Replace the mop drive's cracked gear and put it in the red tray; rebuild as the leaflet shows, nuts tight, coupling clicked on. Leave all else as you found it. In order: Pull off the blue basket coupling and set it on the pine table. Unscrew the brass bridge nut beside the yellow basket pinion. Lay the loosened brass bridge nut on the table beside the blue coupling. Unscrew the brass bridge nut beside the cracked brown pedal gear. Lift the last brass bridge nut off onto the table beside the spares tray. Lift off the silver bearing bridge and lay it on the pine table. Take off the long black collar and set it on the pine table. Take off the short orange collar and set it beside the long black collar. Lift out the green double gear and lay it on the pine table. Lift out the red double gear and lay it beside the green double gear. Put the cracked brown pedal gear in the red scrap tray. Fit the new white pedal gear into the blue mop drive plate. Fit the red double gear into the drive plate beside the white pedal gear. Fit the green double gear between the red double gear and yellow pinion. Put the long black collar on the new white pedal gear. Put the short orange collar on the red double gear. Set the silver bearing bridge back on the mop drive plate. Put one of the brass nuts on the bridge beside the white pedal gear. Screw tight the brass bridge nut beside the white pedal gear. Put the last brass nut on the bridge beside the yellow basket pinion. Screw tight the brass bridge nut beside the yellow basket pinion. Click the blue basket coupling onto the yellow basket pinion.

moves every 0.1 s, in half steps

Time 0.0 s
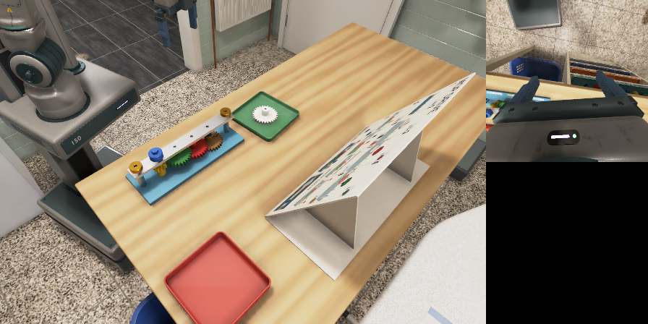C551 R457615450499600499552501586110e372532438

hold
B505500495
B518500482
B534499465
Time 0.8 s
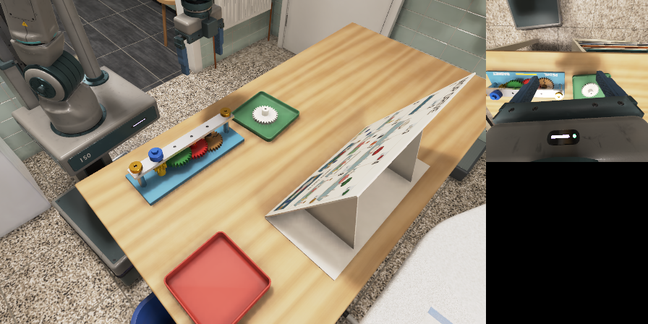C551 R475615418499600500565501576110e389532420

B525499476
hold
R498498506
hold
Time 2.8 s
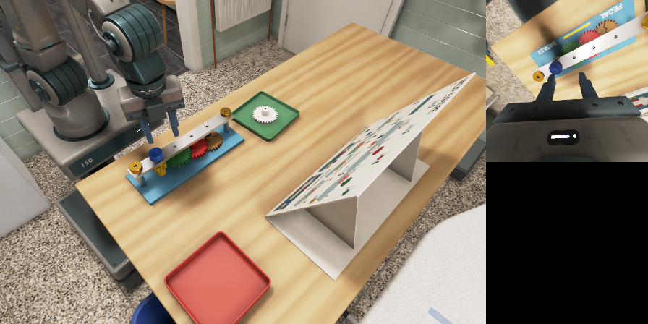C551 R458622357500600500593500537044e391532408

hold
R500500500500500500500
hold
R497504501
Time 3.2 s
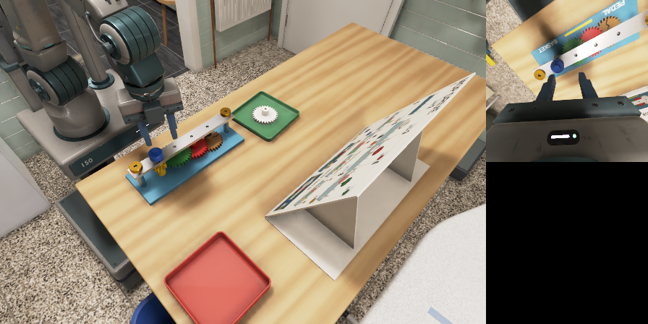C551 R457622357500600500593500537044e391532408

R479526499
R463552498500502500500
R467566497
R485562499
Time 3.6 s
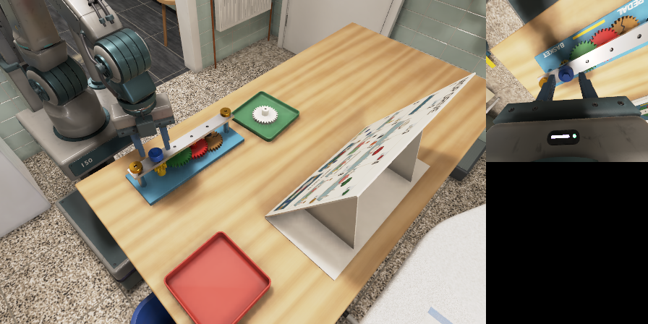C551 R452630357500600500593500536044e390532407

R497540501
hold
hold
hold
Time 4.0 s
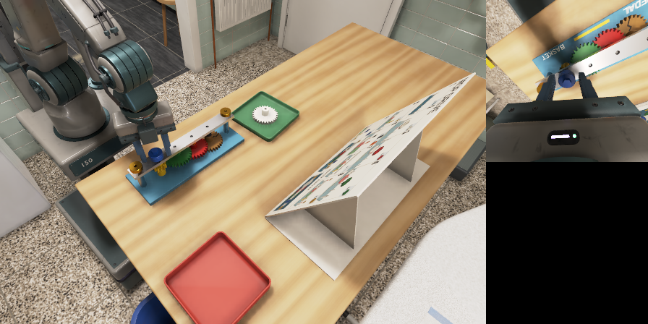C551 R452635357500600500593500536044e392533406

R500500500500500500460
R500500500500500500460
R500500500500500500464
hold
R500498500
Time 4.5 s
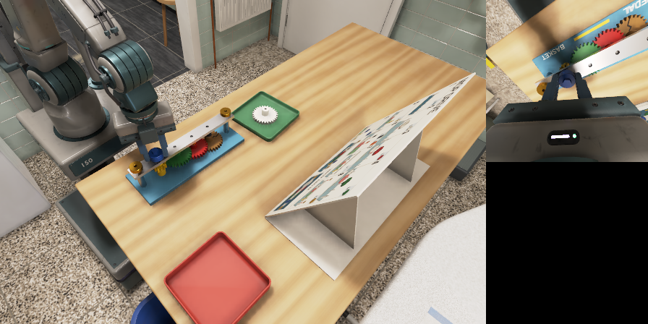C551 R452635357500600500593500536031e392533406

R500488500
R500476500
R500468500
R498464499
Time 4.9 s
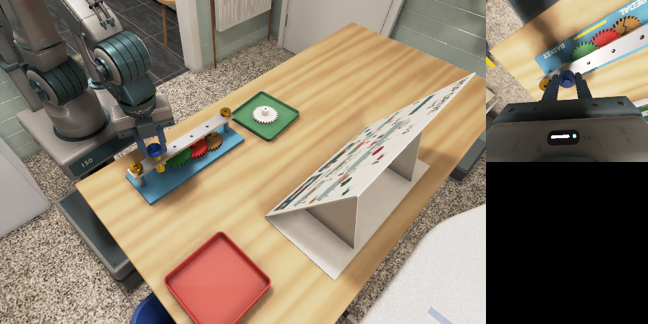C551 R452631357500600500593500536031e390532407

R499448497
R497428490
R490444463
R483472433
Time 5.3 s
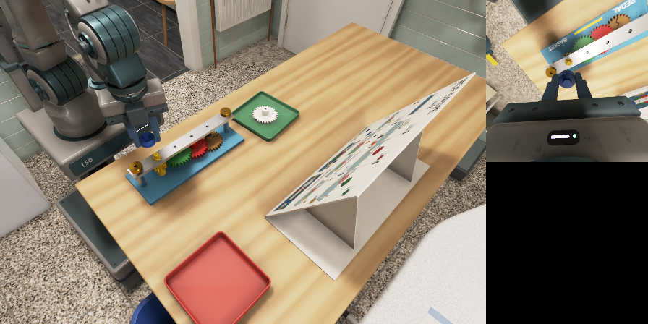C551 R450620352500600500593500536031e387532409

R479508413
R480538411
R482562418
R482574428
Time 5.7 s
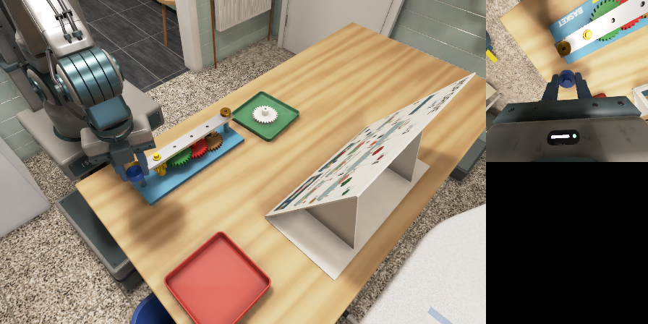C551 R447626336500600501593500536031e395534400

R487586447
R491594463
R496586482
R498566493
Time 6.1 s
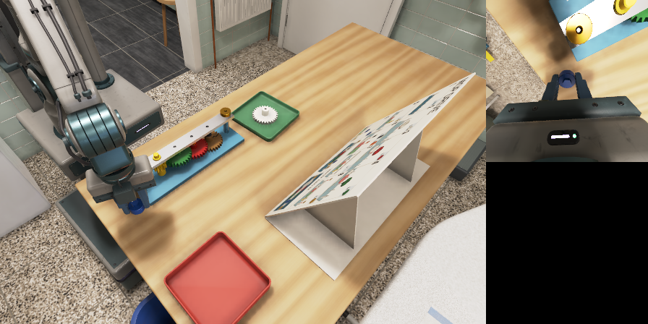C551 R444646328500600501593500536031e403538391

R500536500
hold
hold
hold
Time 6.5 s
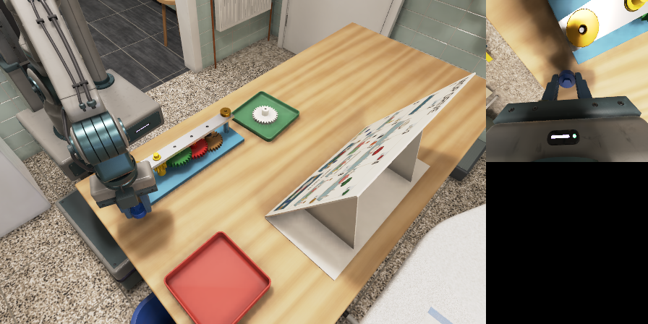C551 R445649328500600500593500536031e404539389

R500516500
R500530500
R500532500
R500520500
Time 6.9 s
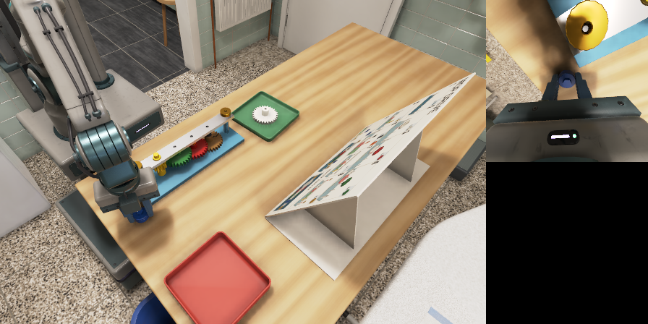C551 R445654328500600500593500536031e406540387

R500510500
hold
hold
R500502500500500500514
hold
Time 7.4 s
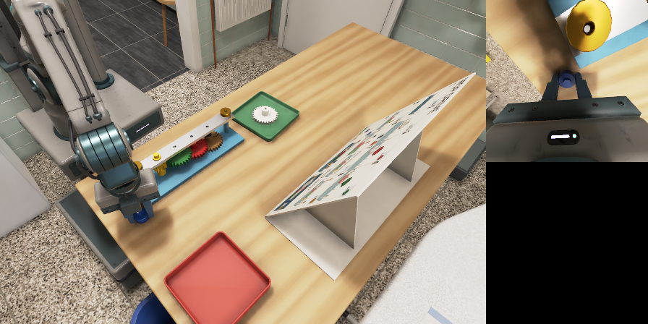C551 R445654328500600500593500536031e406541387

hold
hold
R500486500
R500464500
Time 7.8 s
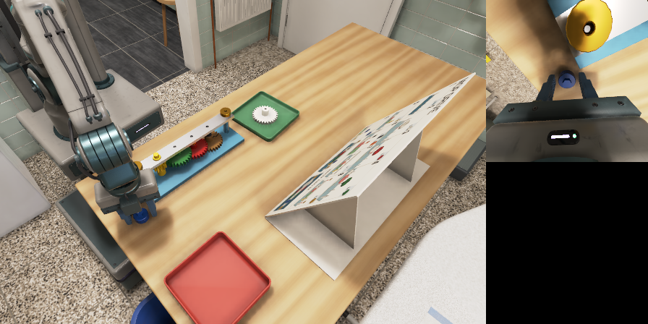C551 R445654328500600500593500536045e406541387

R499438504500506500500
R497418508500518500500
R498418512500542500500
R497436516500576500500
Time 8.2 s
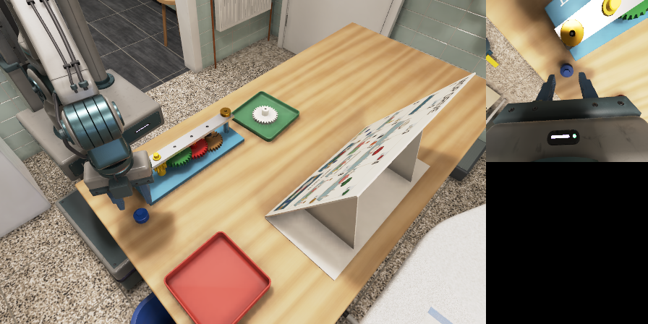C551 R444639329500600500597500523045e401537394

R498458518502600501500
R497470520502608501500
R499476523502610501500
R497480527502610501500
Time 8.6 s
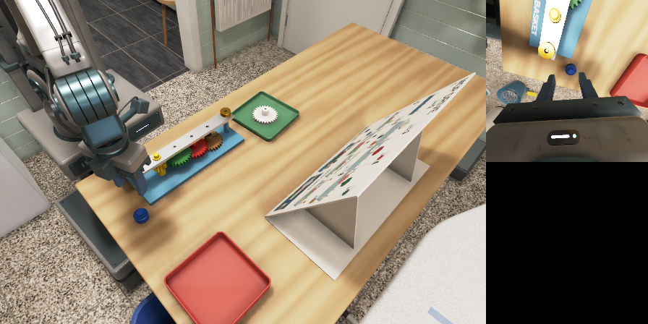C551 R444632333500600500588500452045e398535399

R497486528502610501500
R496490530502610501500
R495492534502610501500
R496494537502610501500
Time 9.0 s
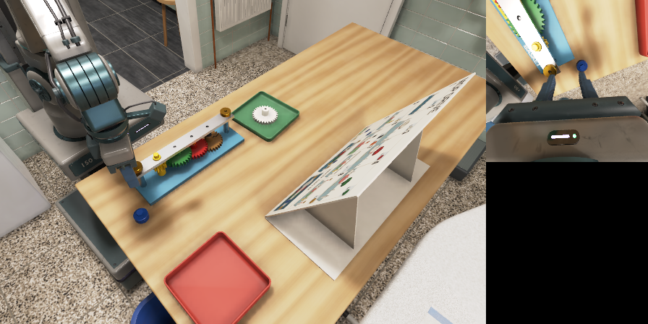C551 R443629340500600500529500404045e394533404

R495498539500606500500
R495504539500598500500
R495506532502574501500
R499504516502538501500
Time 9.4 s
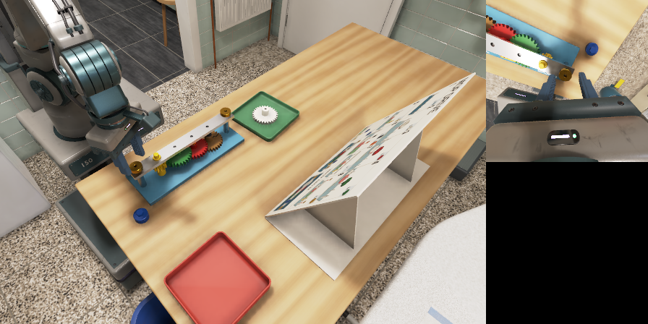C551 R442630347500600500464500407045e390532407

hold
hold
hold
R498512499500500500496
R498526499
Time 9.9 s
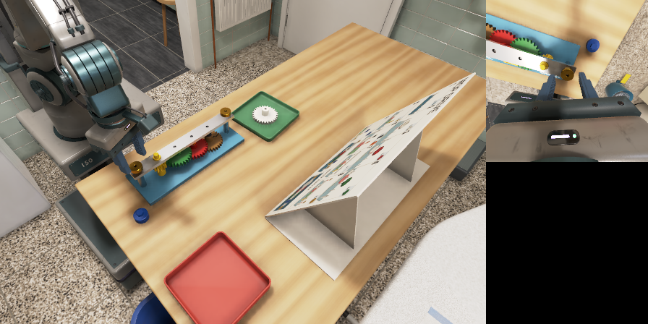C551 R442631348500600500459500409041e390532407

R498532499
R498526499
R498514499
hold
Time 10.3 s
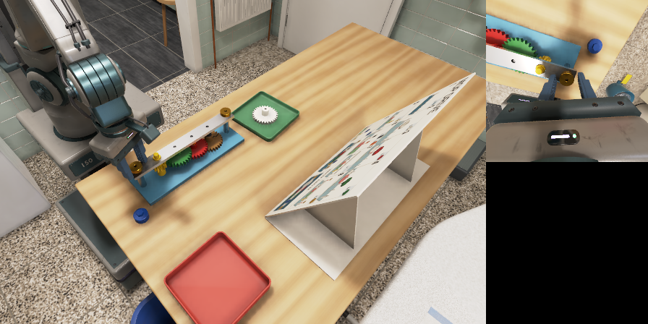C551 R442636348500600500459500409041e392533406

hold
hold
R500500500500500500460
hold
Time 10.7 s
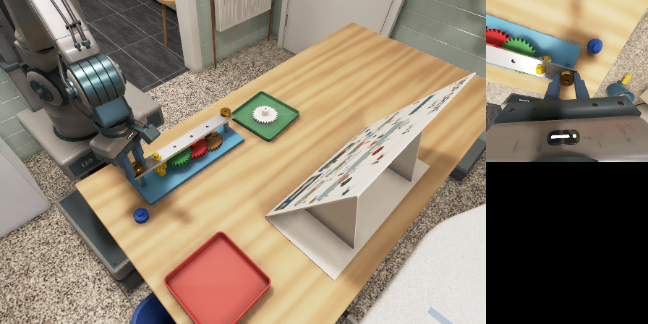C551 R442636348500600501459500409025e392533406

hold
hold
R501500498498474499500
R501500498498428499500
R501500498498392499500
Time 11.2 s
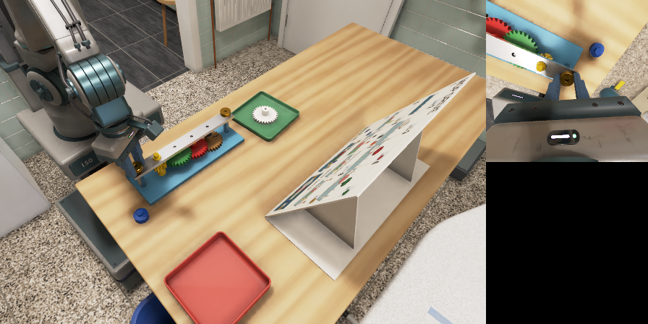C551 R442636348500600501480501402025e392533406

R500500500498380499500
R500500500497378497500
R500500500497378497500
R500500500498378499500
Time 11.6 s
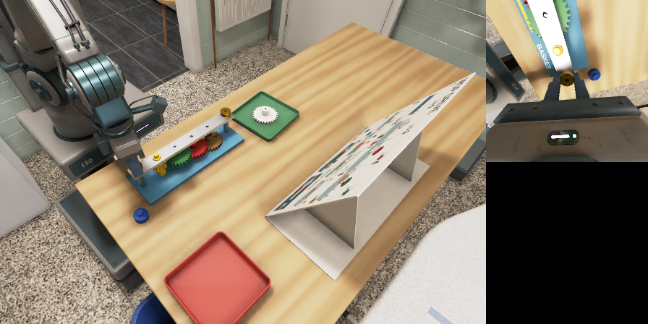C551 R442636348500600501551501414025e391533406

R500498500498378499500
R500498500496378499500
R500498500496378499500
R499498502498376499500
